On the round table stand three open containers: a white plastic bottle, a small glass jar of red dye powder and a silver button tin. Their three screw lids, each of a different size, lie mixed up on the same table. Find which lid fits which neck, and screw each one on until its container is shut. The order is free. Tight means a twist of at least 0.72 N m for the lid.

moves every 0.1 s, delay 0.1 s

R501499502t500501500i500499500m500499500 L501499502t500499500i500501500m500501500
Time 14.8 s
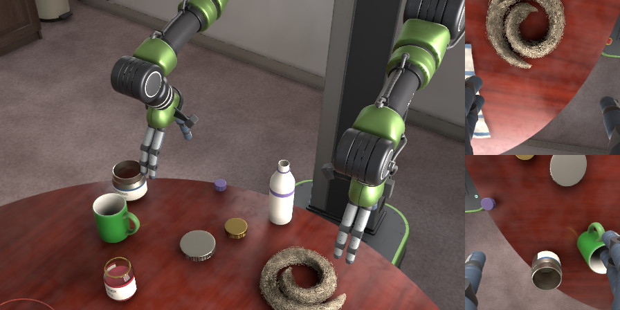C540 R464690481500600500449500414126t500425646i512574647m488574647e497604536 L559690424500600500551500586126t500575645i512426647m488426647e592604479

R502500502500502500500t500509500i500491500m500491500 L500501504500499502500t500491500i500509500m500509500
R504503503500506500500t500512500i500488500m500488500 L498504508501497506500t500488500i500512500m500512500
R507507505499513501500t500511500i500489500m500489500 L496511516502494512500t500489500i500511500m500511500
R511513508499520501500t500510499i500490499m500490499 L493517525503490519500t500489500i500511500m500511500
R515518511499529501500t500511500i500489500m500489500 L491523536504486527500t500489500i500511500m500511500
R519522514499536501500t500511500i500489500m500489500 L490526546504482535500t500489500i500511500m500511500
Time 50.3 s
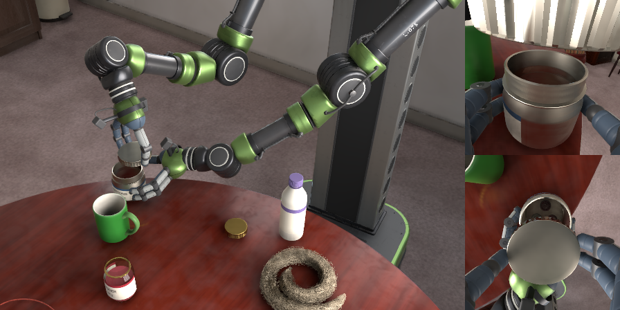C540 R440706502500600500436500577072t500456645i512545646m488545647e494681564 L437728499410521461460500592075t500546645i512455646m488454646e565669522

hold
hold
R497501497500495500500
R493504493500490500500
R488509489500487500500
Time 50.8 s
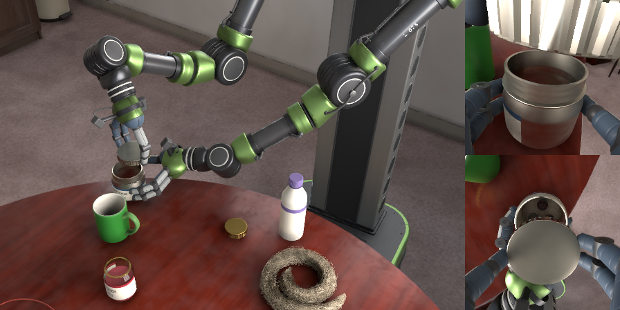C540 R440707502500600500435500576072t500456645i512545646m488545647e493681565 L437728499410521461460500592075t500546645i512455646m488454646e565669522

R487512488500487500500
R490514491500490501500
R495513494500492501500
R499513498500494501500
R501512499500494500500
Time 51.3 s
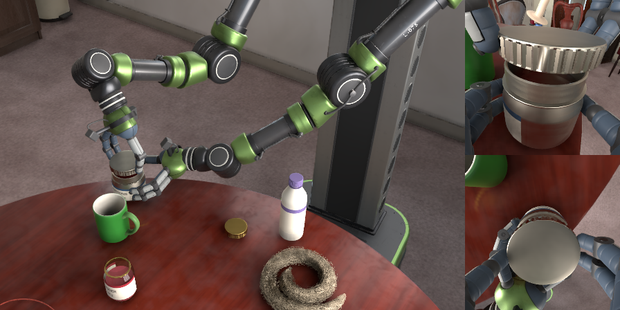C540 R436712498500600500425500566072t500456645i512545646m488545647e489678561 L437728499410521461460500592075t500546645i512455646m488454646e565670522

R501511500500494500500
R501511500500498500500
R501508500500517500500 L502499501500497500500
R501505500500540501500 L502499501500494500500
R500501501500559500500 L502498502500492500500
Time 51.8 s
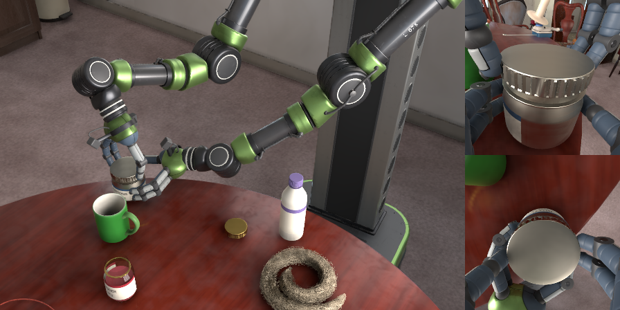C540 R435716498500600501426500568072t500456645i512545646m488545647e489678561 L437728499411521460459500591075t500546645i512455646m488454646e565670522

R500500500499569500500 L501499502500491500500
R500500500499572500500 L501498502500490500500
R500500500499573501500 L501499501500490500500
R500500500499574501500 L501498501500490500500
R500500500499571501500 L501499501500491500500
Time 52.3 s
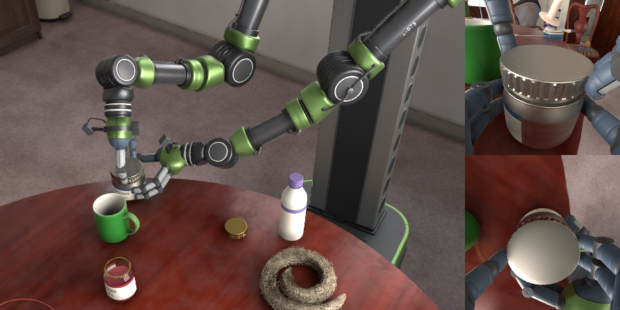C540 R435716498501600501506499600072t500456645i512545646m488544646e499684567 L436728500416521450448500586075t500546645i512455646m488454646e564670525

R500500499499553501500 L502499501500493500500
hold
hold
hold
hold
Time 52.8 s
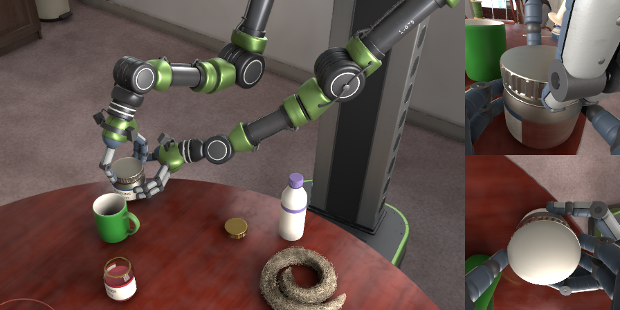C540 R435716498501600500558499582072t500456645i512545646m488545646e505687569 L437728500420521444442500582075t500546645i512455646m488454646e563669527

hold
Rt500510500i500490500m500490500 Lt500481498i500514499m500513499
Rt500503500i500497500m500497500 Lt500470494i500523497m500522497
Rt500499500i500501500m500501500 Lt500464492i500528496m500527496
R501500501500497501500t500498500i500502500m500502500 Lt500463491i500530495m500529496
R501500501500479500500t500496500i500503500m500503500 L502498500500503500500
R502499502500458500500t500495500i500504500m500503500 L503498500500506500500
R502499501500440500500t500492500i500506500m500506500 L503498499500508500500
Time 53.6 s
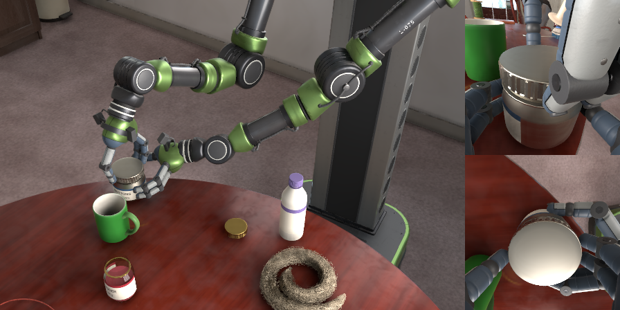C540 R435717498500600500555500584077t500454645i512548646m488548646e505687569 L437728500420521444443500582073t500545645i512455646m488455646e563669527

R502498501499431500500t500494500i500503500m500504500 L502499499500509500500
R502498500499427500500m500502500 L502499499500510500500
R501498501498426500500 L502499499500510500500
R501497500498426500500 L502499499500510500500
R501497501499430499500t500506500i500495500m500496500 L503499499500510500500
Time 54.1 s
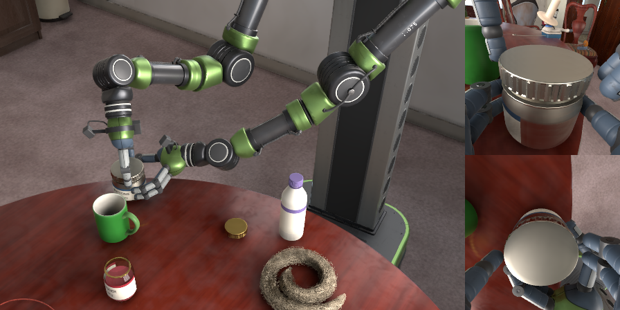C540 R435717499500600501473499596088t500447645i512552646m488552647e497683566 L437728499414521453452500588073t500545645i512455646m488454646e565670524

R502497500499448499500t500513500i500487500m500488500
R502498500499469499500t500507501i500494501m500494501
Rt500509500i500494500m500494500
R501499501500499500500t500520498i500487499m500488499
R500499500500521500500t500532494i500476497m500477497 L502499501500497500500
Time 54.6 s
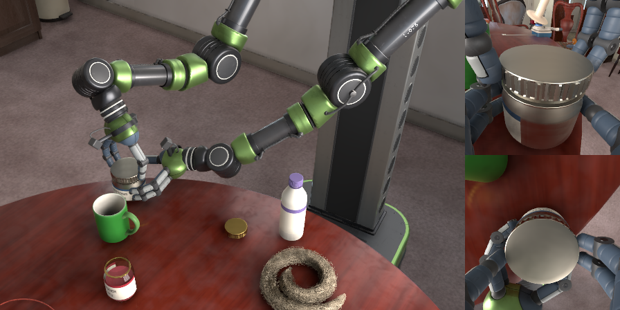C540 R436717499500600500421500561075t500453645i512545647m488545647e489678561 L437728499410521461460500592073t500545645i512455646m488455646e565670522

R500499500501543500500t500534493i500474497m500476497 L501499501500494500500
R500499500500561500500t500536491i500471495m500473495 L501499502500492500500
R501499500500570500500t500534492i500473496m500474496 L502499502500491500500
R501499500499573501500t500532493i500474496m500476496 L502499501500490500500
R501499499499574501500t500530494i500476497m500477497 L502499501501490500500
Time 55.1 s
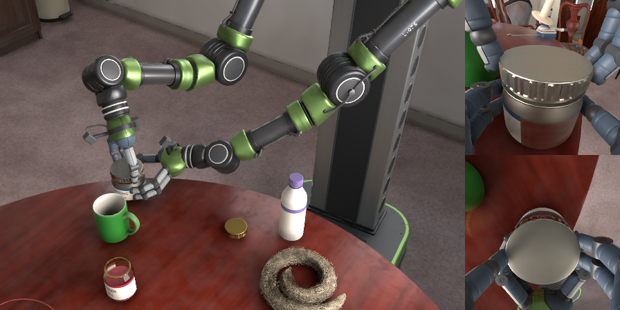C540 R435717499500600501459499591071t500456645i512544646m488544647e495682565 L436728500413521455454501589073t500545645i512455646m488455646e565670524

R501499499499574501500t500529495m500478497 L502499501500490501500
R500499499499571501500t500522497i500482498m500484498 L502499500500490500500
R500499499499552501500t500507500i500494500m500494500 L502499500500492500500
Rt500499500i500501500m500501500
R500498500t500498500i500502500m500502500
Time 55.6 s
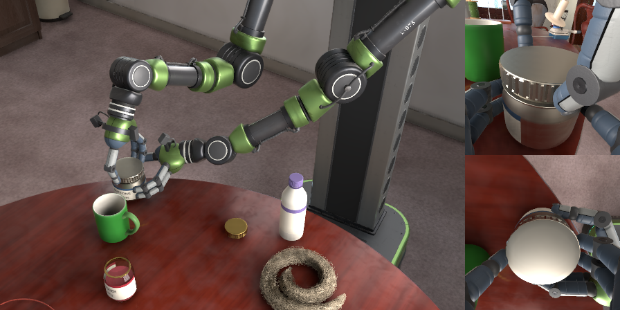C540 R435717498501600501549499587072t500455645i512544646m488544647e505687569 L437728500419521445444500583073t500545645i512455646m488455646e563669527

R501498500500504501500t500497500i500503500m500503500 L502499500
Rt500496500i500504500m500503500
Rt500493500i500506500m500507500
Rm500505500
Ri500503500m500503500
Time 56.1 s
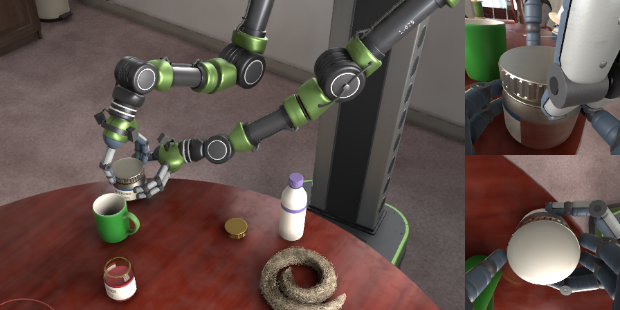C540 R435717498500600500558500581082t500450645i512549646m488549647e506687569 L437728500420521443442500581073t500545645i512455646m488455646e563669527

R501499500500496500500 L502499500500501500500
R501500501500479500500 L502498500500503500500
R501500501500458500500 L502498499500506500500
R502500501500441500500 L502498499500508500500
R502499501499431500500 L502499499500509500500
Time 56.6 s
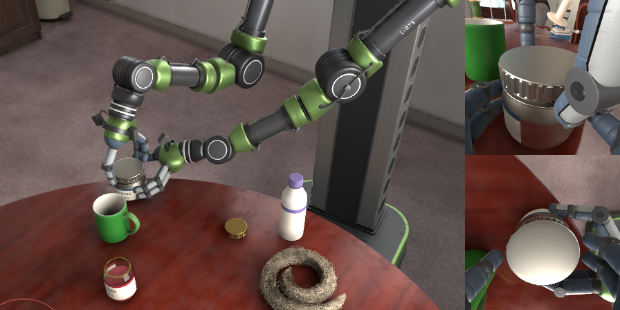C540 R435717498500600501550499587088t500446645i512552647m488552647e505687569 L437728500420521444443500582073t500545645i512455646m488455646e564670527

R501498500499428500500 L502498499500510500500
R501498500498427500500 L502499499500510500500
R500497500498426500500 L503499499500510500500
R501498500499430499500t500506501i500496500m500496500 L502499499500510500500
R501497500499447499500t500513501i500488500m500488500
